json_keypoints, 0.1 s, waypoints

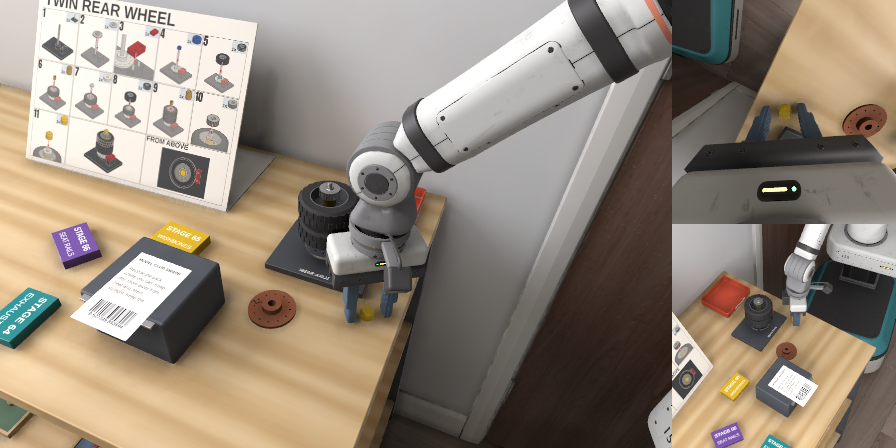R 558 -110 15, 0 0 -100, 93 38 0, 38. Camera 553 304 492, 10 -77 -63, -99 -17 4
{"arm": {"points": [557.4, -109.5, 134.5, 530.8, -120.6, 14.4, 584.8, -98.5, 14.6]}}

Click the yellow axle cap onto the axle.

{"arm": {"points": [557.8, -109.7, 135.9, 548.7, -113.4, 15.8, 567.6, -105.9, 15.9]}}
